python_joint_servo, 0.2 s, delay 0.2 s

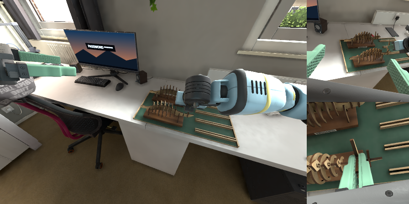R joints 128 39 -92 114 -125 92 94, 591 -197 845, 56 -21 -80, -35 -94 1, 5. L joints 93 52 -14 126 -97 75 14, 519 210 1083, 66 -66 -37, -71 -71 0, 110. Torso joints 273. Base. Camera 238 -6 1182, 76 -6 -65, -8 -100 0
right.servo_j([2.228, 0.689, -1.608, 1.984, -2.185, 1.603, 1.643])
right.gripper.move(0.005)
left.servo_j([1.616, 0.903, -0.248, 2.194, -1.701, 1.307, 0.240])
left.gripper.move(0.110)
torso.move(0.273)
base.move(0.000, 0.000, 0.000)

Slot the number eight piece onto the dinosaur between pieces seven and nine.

right.servo_j([2.217, 0.662, -1.643, 1.964, -2.205, 1.606, 1.707])
right.gripper.move(0.000)
left.servo_j([1.622, 0.902, -0.248, 2.192, -1.699, 1.310, 0.241])
torso.move(0.271)
